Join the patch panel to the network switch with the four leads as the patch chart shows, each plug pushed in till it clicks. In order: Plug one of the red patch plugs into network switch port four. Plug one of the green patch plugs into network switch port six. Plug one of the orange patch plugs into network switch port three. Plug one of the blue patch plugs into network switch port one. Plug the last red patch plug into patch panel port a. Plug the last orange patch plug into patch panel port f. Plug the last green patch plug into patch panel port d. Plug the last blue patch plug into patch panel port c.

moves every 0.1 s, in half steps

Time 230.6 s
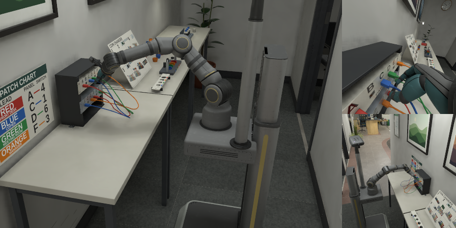C527 R411655642440579513522500598012t512522605i513557605m505536561e512607626

Rm500500502
Rm500500502
Rm500501501
R503496500t500497500i500503500
R512482497t500491500i500508500e513490506
R527466495t500487500i500512500
R547450492
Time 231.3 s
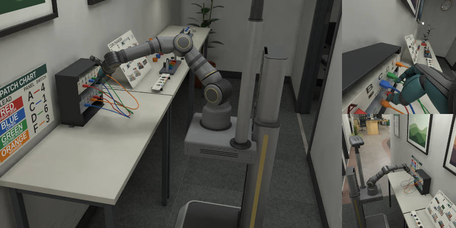C527 R413653642440579513521501598023t512515605i513564605m505537562e513605627

R567442487
R583438482
R593438479
R599438479e604436450
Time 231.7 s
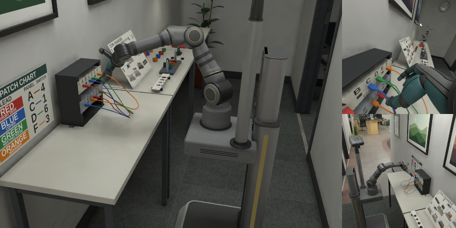C527 R425643639439578513521501598031t512509605i513569605m505537562e526595623

R599440479
R589448481
R571458485
R543476491
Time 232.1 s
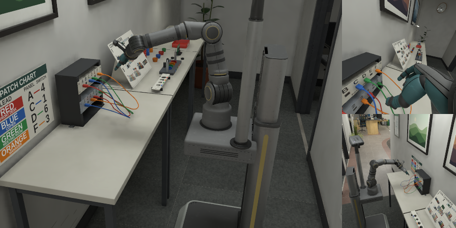C527 R441633636439578513521500598031t512509605i513569605m505537562e543586608

hold
hold
hold
hold
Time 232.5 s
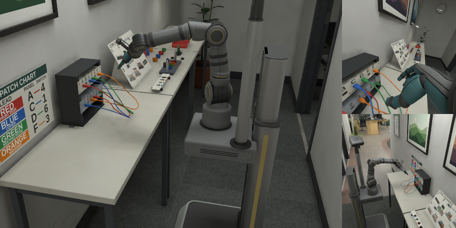C527 R443632635440579513521500598031t512509605i513569605m505537562e545586600

hold
hold
hold
hold
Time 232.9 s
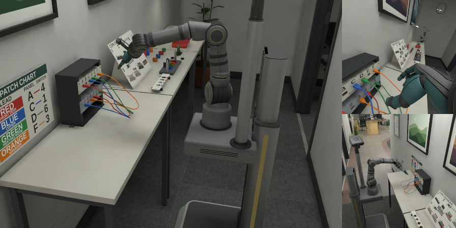C527 R443632635440579513521500598031t512509605i513569605m505537562e545586600

hold
hold
hold
hold
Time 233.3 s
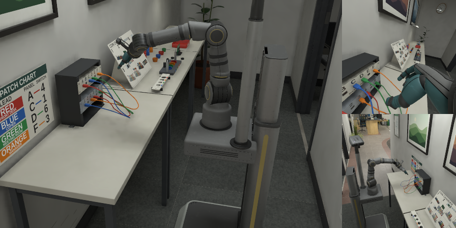C527 R443632635440579513521500598031t512509605i513569605m505537562e545586600

done
